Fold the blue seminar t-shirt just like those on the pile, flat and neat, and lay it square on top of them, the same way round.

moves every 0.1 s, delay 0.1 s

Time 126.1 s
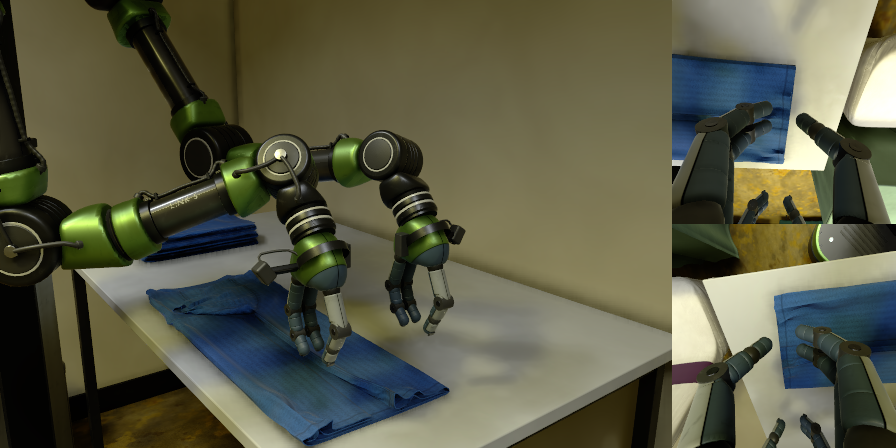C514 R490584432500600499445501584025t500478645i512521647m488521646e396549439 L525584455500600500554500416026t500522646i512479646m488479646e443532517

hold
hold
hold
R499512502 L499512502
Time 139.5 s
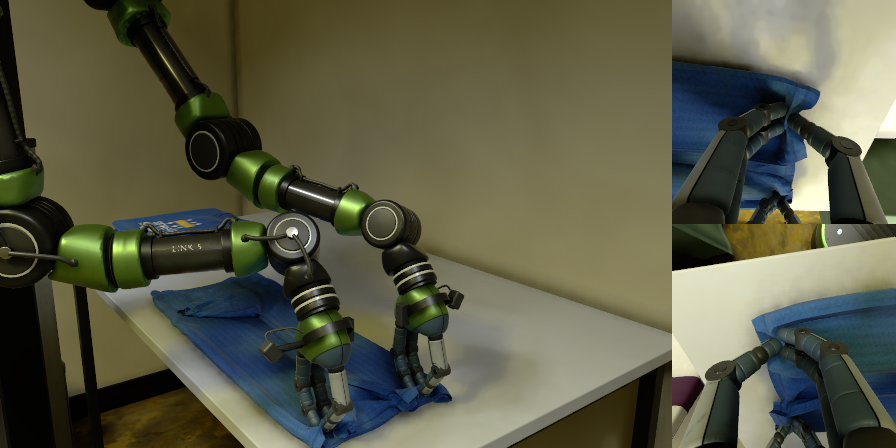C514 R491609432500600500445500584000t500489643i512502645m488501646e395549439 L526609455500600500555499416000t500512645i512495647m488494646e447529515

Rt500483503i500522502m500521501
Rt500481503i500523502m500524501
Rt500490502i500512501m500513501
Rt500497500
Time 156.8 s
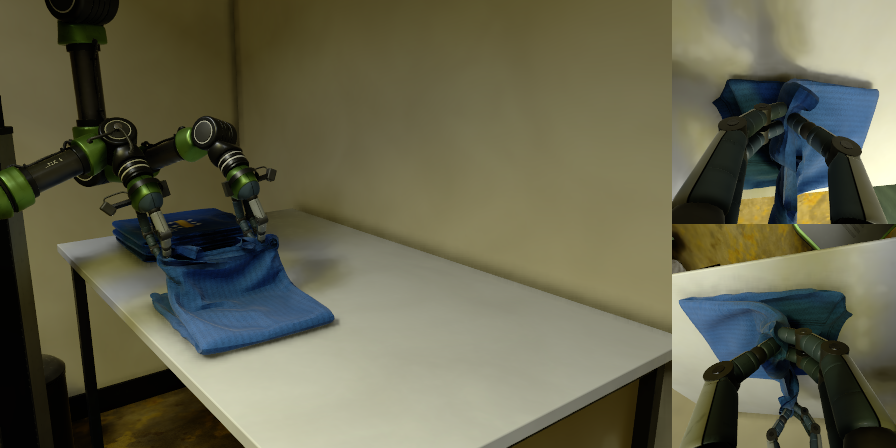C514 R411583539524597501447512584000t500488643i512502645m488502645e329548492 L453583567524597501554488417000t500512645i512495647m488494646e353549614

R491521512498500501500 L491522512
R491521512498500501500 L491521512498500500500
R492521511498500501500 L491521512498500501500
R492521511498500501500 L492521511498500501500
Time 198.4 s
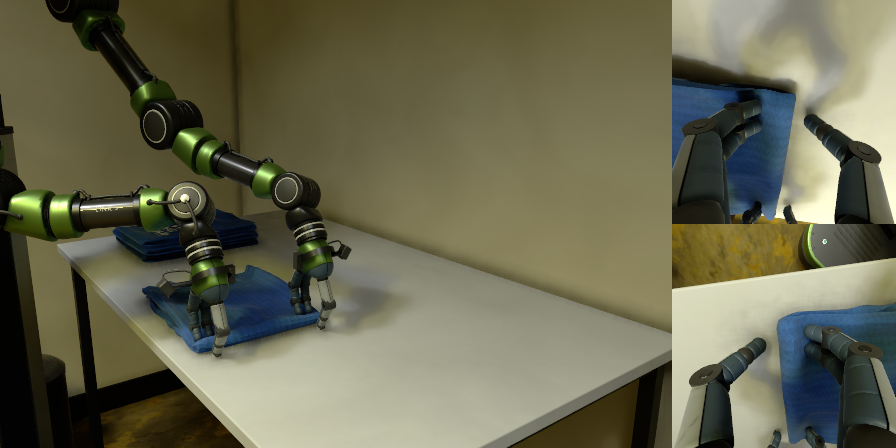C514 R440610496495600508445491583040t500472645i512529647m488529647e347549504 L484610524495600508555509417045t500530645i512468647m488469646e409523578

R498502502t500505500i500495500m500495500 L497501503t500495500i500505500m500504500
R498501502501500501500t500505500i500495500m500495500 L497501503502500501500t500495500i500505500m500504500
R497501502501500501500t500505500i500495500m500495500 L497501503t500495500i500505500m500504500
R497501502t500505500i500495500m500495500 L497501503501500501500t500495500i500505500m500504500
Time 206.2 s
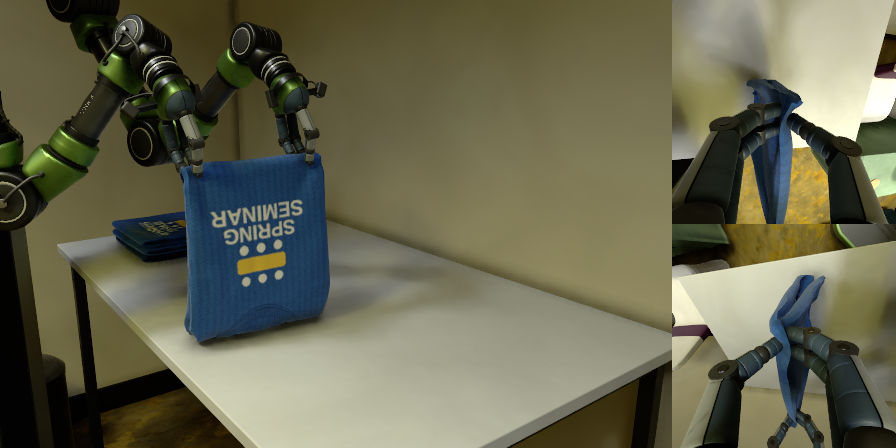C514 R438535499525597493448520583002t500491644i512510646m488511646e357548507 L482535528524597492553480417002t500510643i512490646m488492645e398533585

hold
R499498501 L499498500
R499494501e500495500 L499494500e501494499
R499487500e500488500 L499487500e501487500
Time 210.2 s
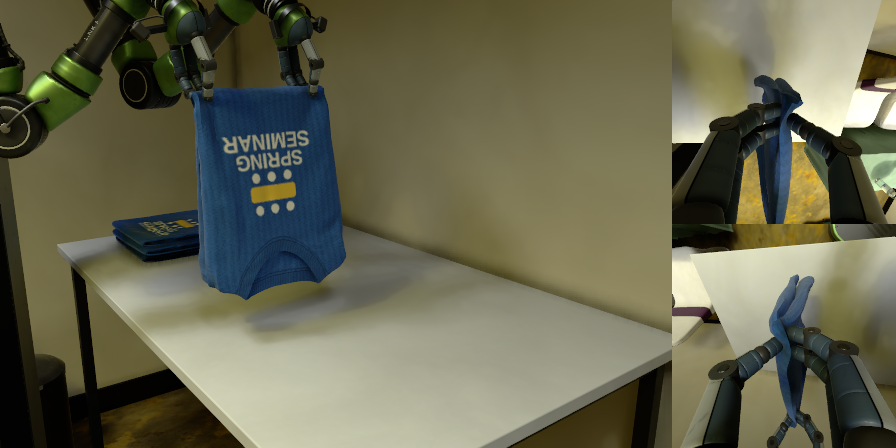C514 R442506508525597495440520578002t500491644i512510646m488511646e360518508 L484505542525597495560480423002t500510643i512490646m488492645e395503590

B498494550
B497494556
B497493561
B497492565
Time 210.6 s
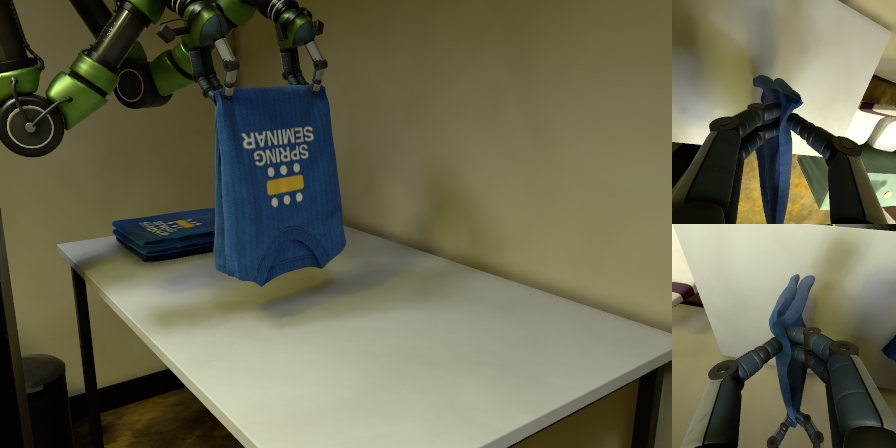C514 R448506524526597499429519567002t500491644i512510646m488511646e366518511 L483505564526597499572480433002t500510643i512490646m488492645e389503597

B497492570
B496491574
B496491577
B496490579
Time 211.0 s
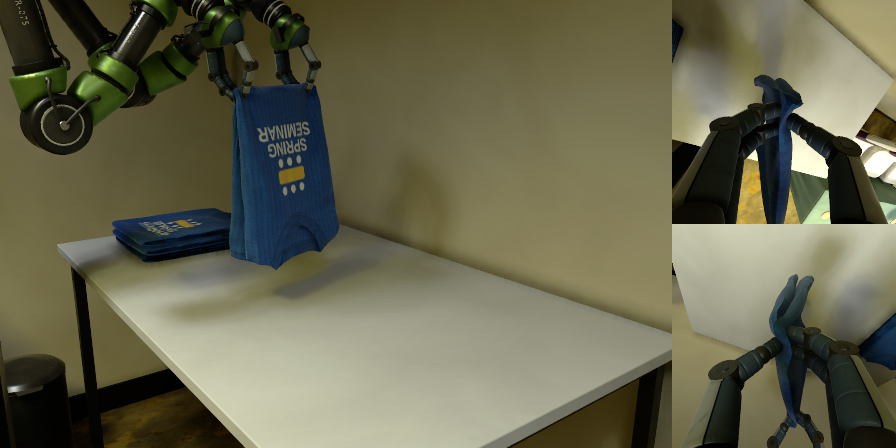C514 R451506548525597505416520550002t500491643i512510646m488511646e374518517 L477505594525597504584480450002t500510643i512490646m488492645e378503606

B496490581
B496490583
B496490584
B496490585
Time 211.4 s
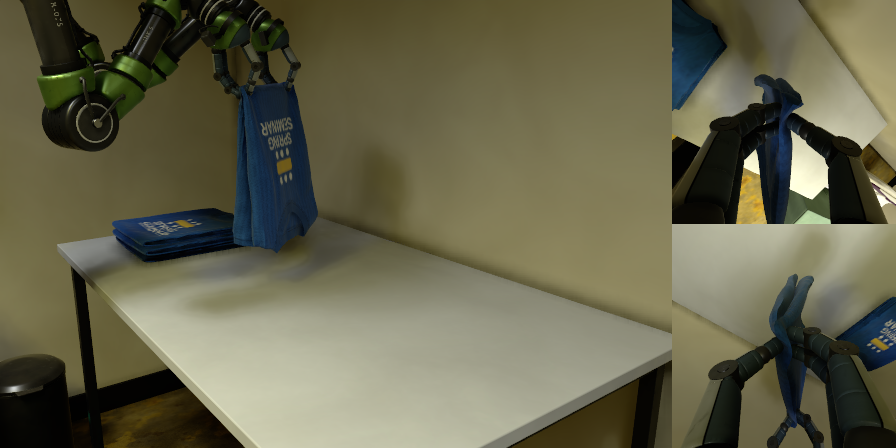C514 R449506574523597511406520528002t500492643i512510646m488511646e381518525 L463505625523597510594480472002t500510643i512491646m488492645e364503612

L498499500501500500500 B496489585
B497489584
B497490583
B496491582
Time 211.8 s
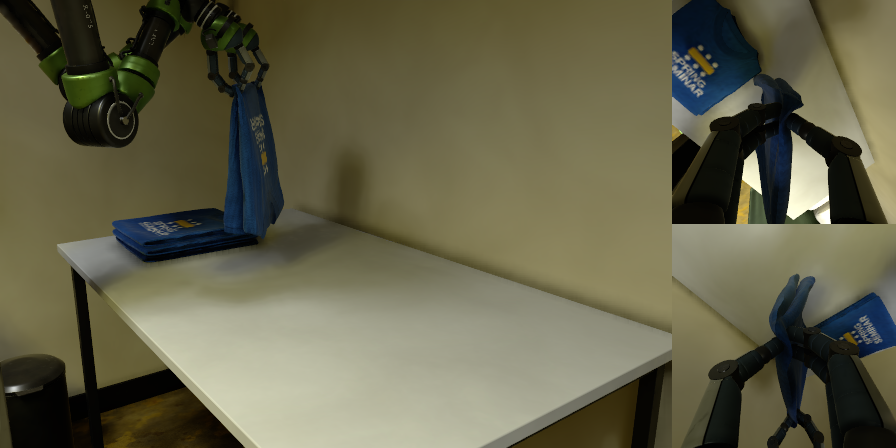C514 R439506600520597516402520503001t500492643i512510646m488511646e387518536 L440505653520597516598480497002t500510643i512491646m488492645e348503616

B496491579
B496491576
B497491573
B497491570
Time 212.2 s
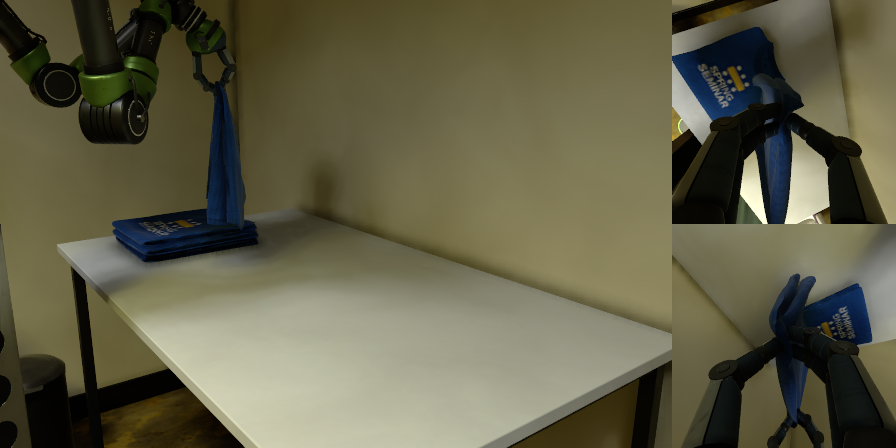C514 R425506621516597520404520480001t500492643i512510646m488511646e389518547 L413505673515597521596480520002t500510643i512491646m488492645e332503615

L500499499 B497492565
B497493560
B497493555
B497494550
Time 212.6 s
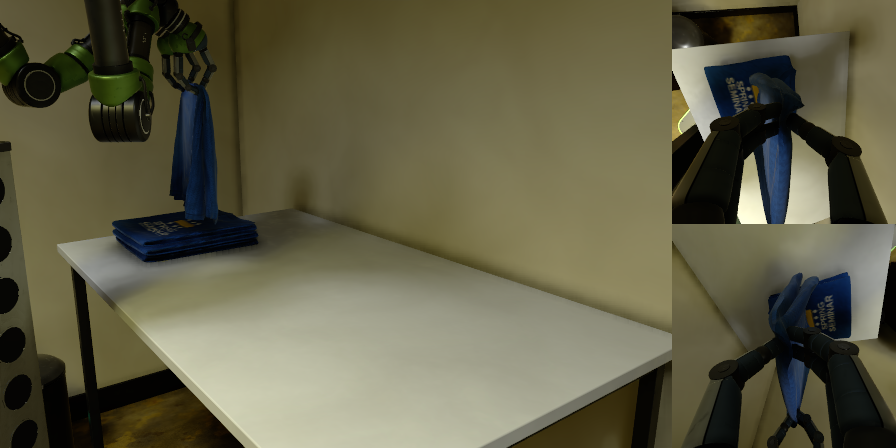C514 R410506636511597523410520462001t500493643i512510646m488511646e389518556 L389505684511597523590480538002t500510643i512491646m488492645e320503612

B498495544
B498496538
B498496532
B499497526
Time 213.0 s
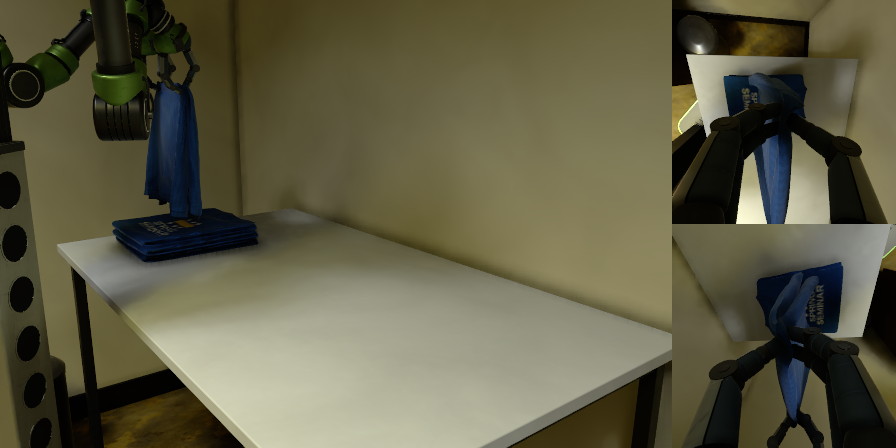C514 R399506644508597524415520451001t500493643i512510646m488511646e388518562 L371505689508597525585480549002t500510643i512491646m488492645e312503608

B499498519
B499499512
hold
hold
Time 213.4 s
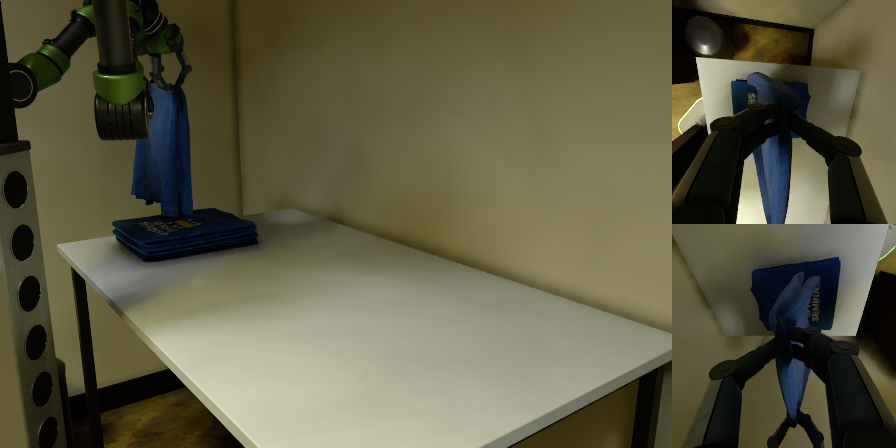C514 R394506646507597525418520447001t500493643i512510646m488511646e387518565 L364505690507597525582480554002t500510643i512491646m488492645e308503606

hold
hold
hold
hold
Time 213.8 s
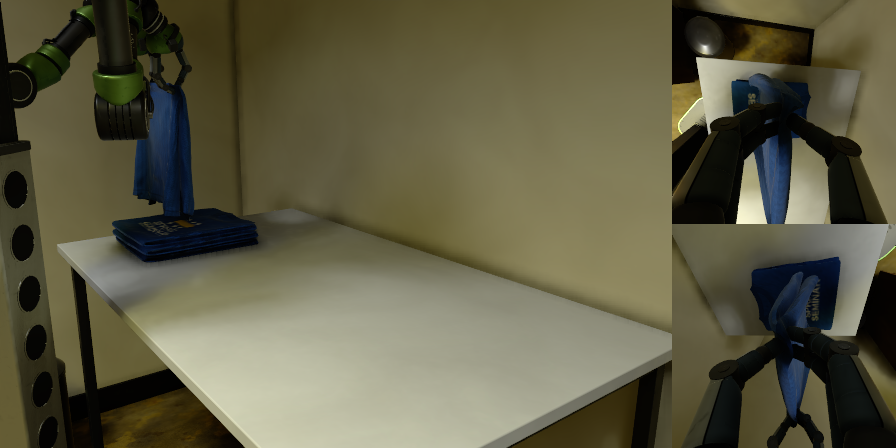C514 R394506646507597525418520447001t500493643i512510646m488511646e387518565 L364505690507597525582480553002t500510643i512491646m488492645e308503606

hold
hold
hold
hold
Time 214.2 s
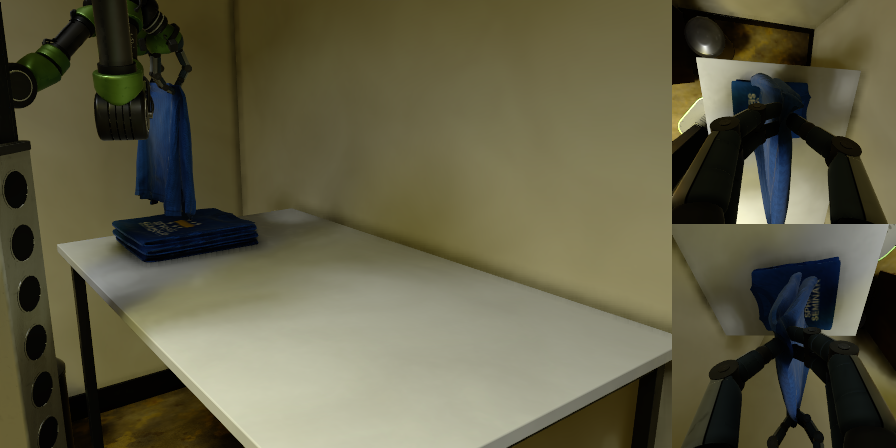C514 R394506646507597525418520447001t500493643i512510646m488511646e387518565 L364505690507597525582480553002t500510643i512491646m488492645e308503606

hold
hold
hold
hold
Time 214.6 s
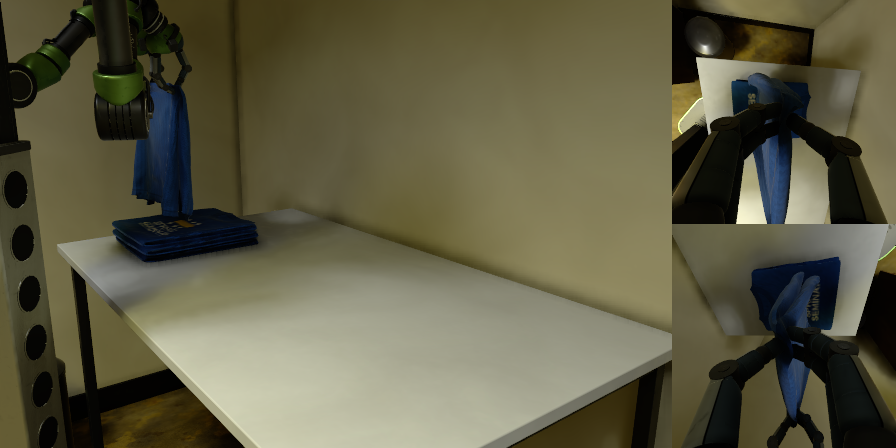C514 R394506646507597525418520447001t500493643i512510646m488511646e387518565 L364505690507597525582480553002t500510643i512491646m488492645e308503606

hold
hold
hold
hold
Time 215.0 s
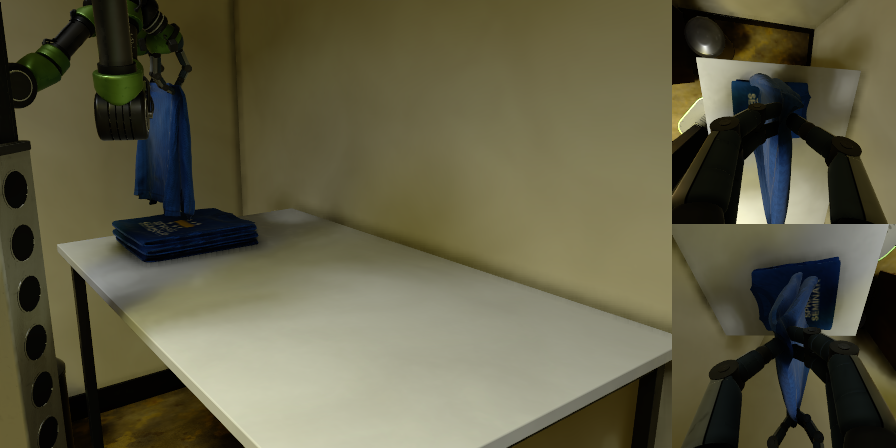C514 R394506646507597525418520447001t500493643i512510646m488511646e387518565 L364505690507597525582480553002t500510643i512491646m488492645e308503606

hold
R509498505501500499500 L509498504501500499500
R519497511501499498500 L518498510501499498500
R526497515501499497500 L525498514501499497500
R528498515501499497500 L527498515501499497500
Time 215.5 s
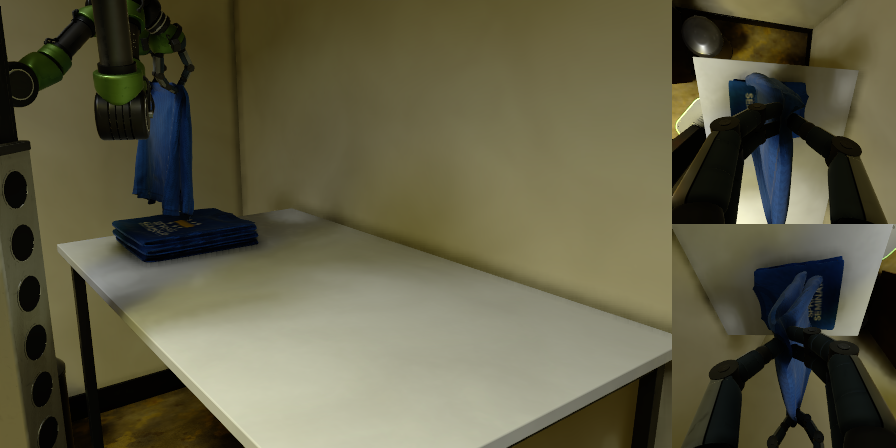C514 R397505648508596525418521447001t500493643i512510646m488511646e388518566 L367505692508596526582479553002t500510643i512491646m488492645e310502607

R528498515501500497500 L527498515501500497500
R526498515502500497500 L525498514502500497500
R525497514502500497500 L523498513502500497500
R523498513502499497500 L522498513502499497500
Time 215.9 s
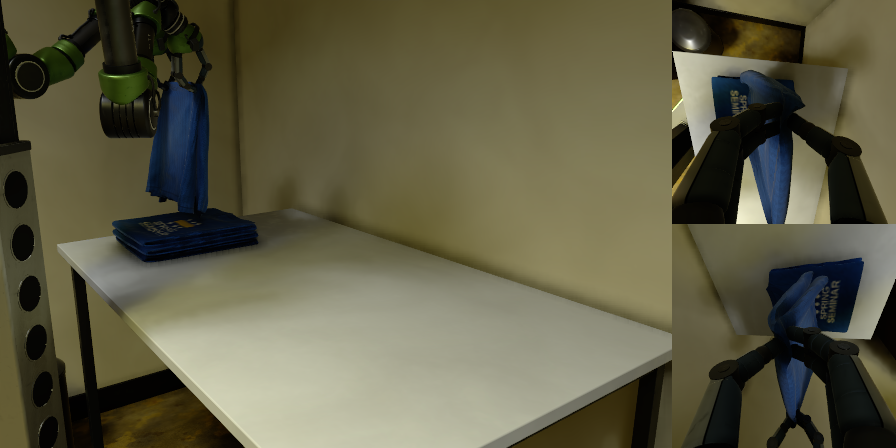C514 R407505654511596526419524446001t500493643i512510646m488511646e389517569 L377505697511596526581476554002t500510643i512491646m488492645e314498610

R523498513502499497500 L522498513501500497500
R522499514501500497500 L522498513501500497500
R522499514501500497500 L521499513501500497500
R521498514501500497500 L520499513502500496500
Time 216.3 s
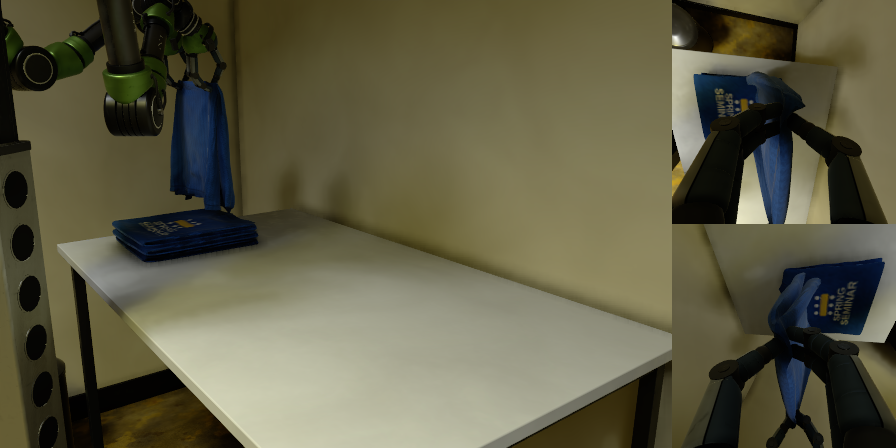C514 R416505659514595528420527446001t500493643i512510646m488511646e391516572 L386505702514595528580473554001t500510643i512491646m488492645e318493614

R520499512502500496500 L519499513502500496500
R519499512502500496500 L519498512502500496500
R519499512502501496500 L518498512501500496500
R519499512501501496500 L518499512501500496500
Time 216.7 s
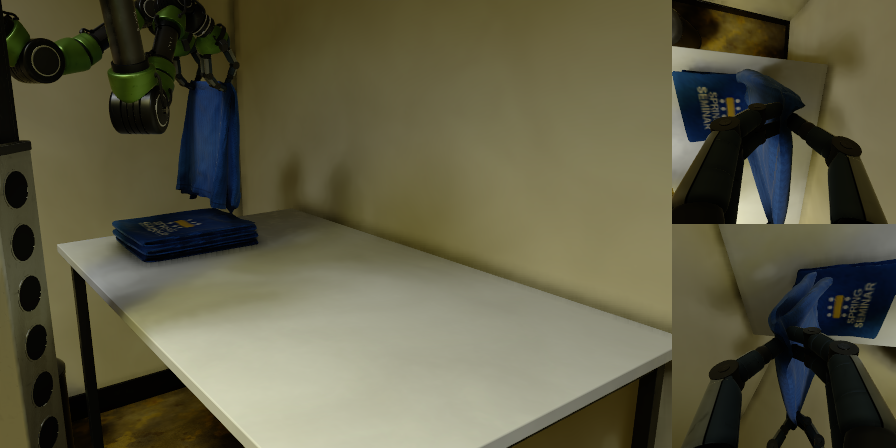C514 R424505664517594529421531447001t500493643i512510646m488511646e393516575 L393505708518594529579469553001t500510643i512491646m488492645e322489617

R519500513502501496500 L518500513502500496500
R519500514502500496500 L519500513502501496500
R518500513502500495500 L518500513502501495500
R518500512501500495500 L517501513502500495500
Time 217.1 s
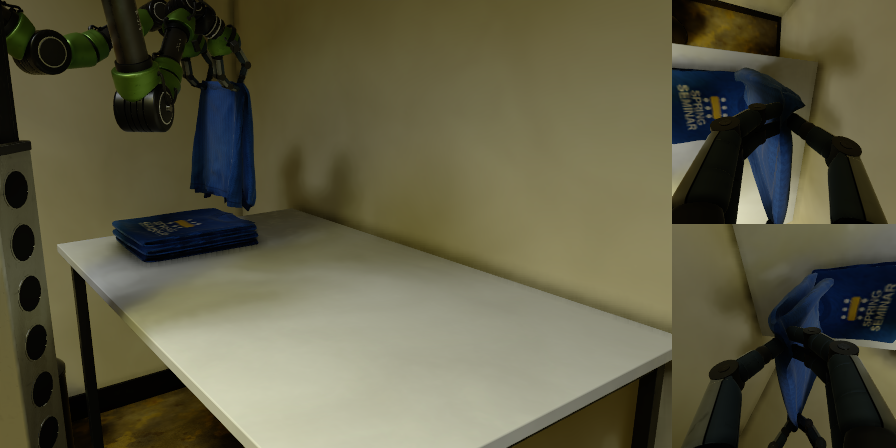C514 R431505669522593530422535448001t500493643i512510646m488511646e395515577 L401505712522593530578465552001t500510643i512491645m488492645e325484620

R516502511501501495500 L516501512502500495500
R515502511501501496500 L515502511501500496500
R513502510501501496500 L513501510501501496500
R512502509501500496500 L511502509500501496500
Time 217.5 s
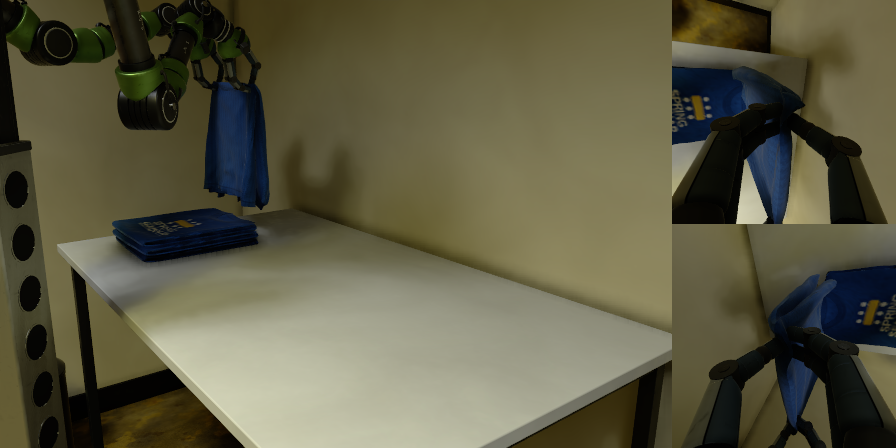C514 R438506674527591531424540449001t500493643i512510646m488511646e396514580 L408506717527591532576460551001t500510643i512491645m488492645e328479622

R509503507 L508502507
R506503504500500498500 L506503505500500498500
R504504503 L504504502500500498500
R503506502500500498500 L503507501
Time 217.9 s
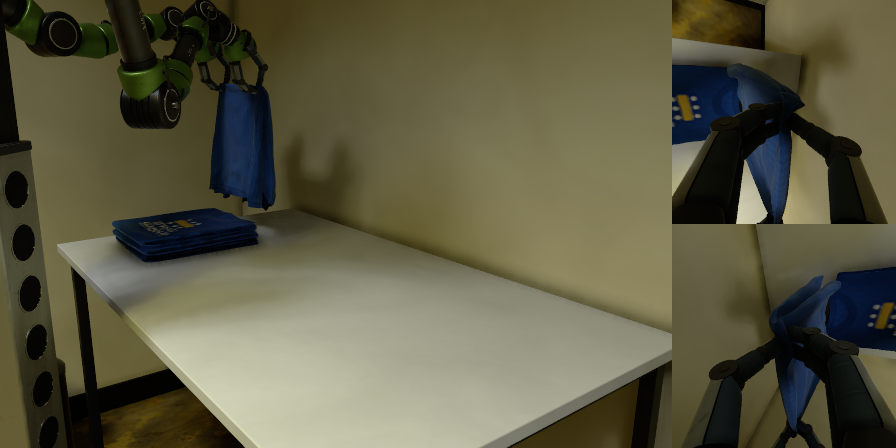C514 R442507677530590531425543449001t500493643i512510646m488511646e397513581 L412507721530590531575457551001t500510643i512491645m488492645e329474625

R502510501 L501509501
R502512500499500499500 L501511501
R501514500 L500513500500500499500
R500514500 L500514499
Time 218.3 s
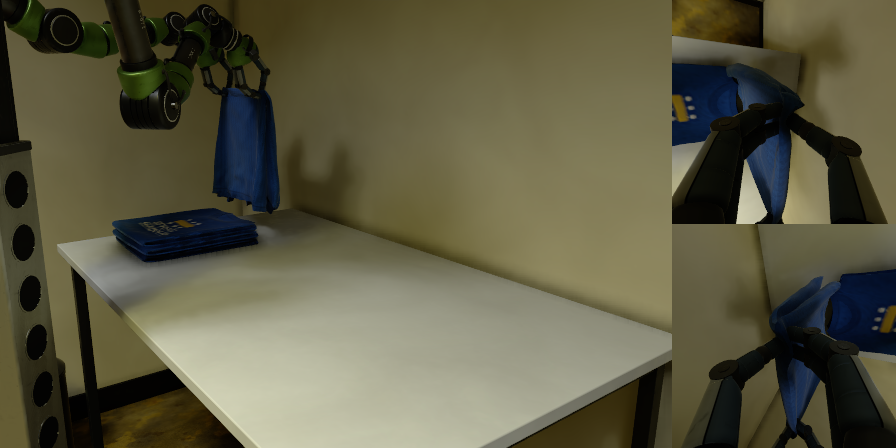C514 R444511678531590531426543449001t500493643i512510646m488511646e397514580 L413511721531590531574457551001t500510643i512491645m488492645e330472626

L499510499
R499503499
hold
hold
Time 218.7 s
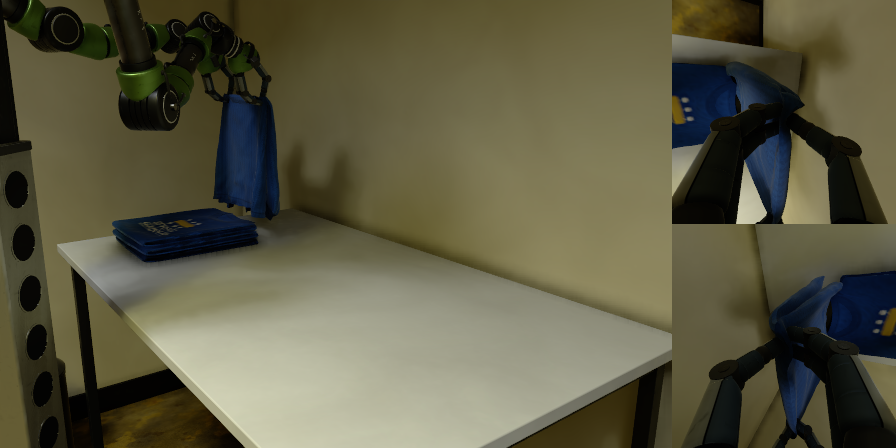C514 R444515679531590530426543449001t500493643i512510646m488511646e397514579 L414515722532590531574456551001t500510643i512491645m488492645e330472626

hold
hold
L498498498
R497498499 L498498497
hold
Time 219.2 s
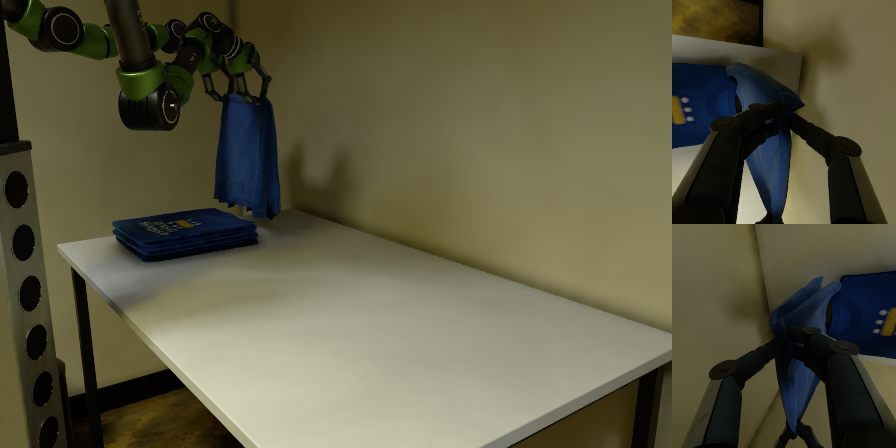C514 R444515679531590530426543449001t500493643i512510646m488511646e397514579 L414515722532590531574456551001t500510643i512491645m488492645e330472626

hold
L498498498
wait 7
R501504500501501498500 L500503500500500498500
R503508501502501496500 L502508501501500497500
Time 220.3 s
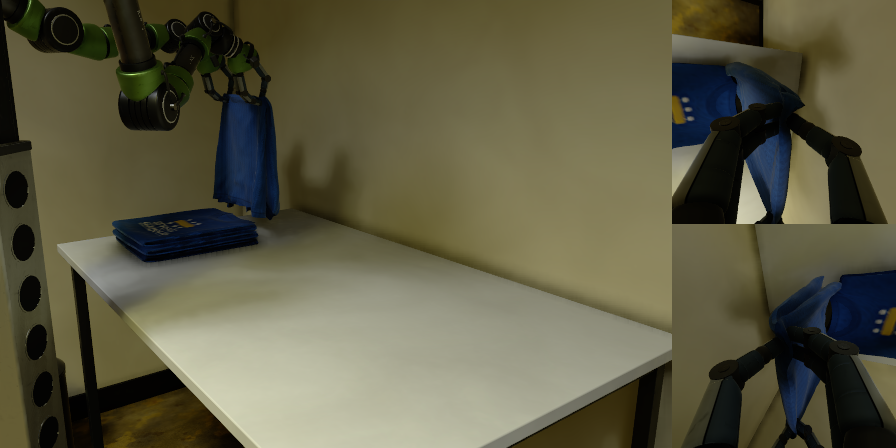C514 R444515679531590530426543449001t500493643i512510646m488511646e397514579 L414515722532590531574456551001t500510643i512491645m488492645e330472626

R503512502503500496500 L503511502502500496500
R502512501502500496500 L502511501503500496500
R501511500502500497500 L500510500
R500510500502500497500 L499509499502500497500
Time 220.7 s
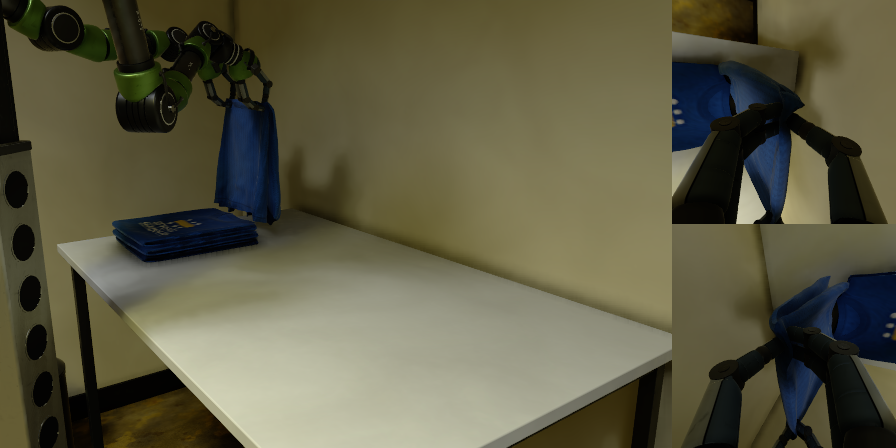C514 R445519680536588532428548450001t500493643i512510646m488511646e396515576 L415519723536588532572452550001t500510643i512491645m488492645e330471627

R499509499501500498500 L498508498
R498508498 L497508497
R496507497500500499500 L495507496500500499500
R495507496 L493506494
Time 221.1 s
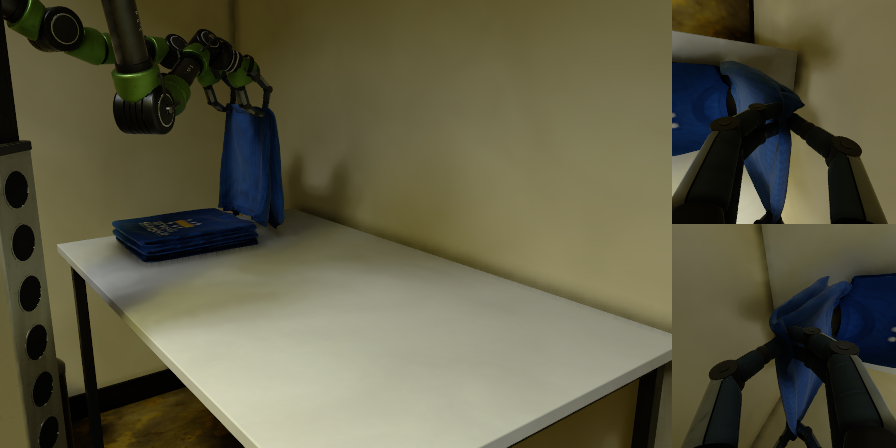C514 R445523680537587533428550451001t500493643i512510646m488511646e396516574 L415523723537587533571450549001t500510643i512491645m488492645e330472626

R493506494 L492505493
R491505493 L490505492499500499500
R489503491499501499500 L489503491
R488502491 L487502490
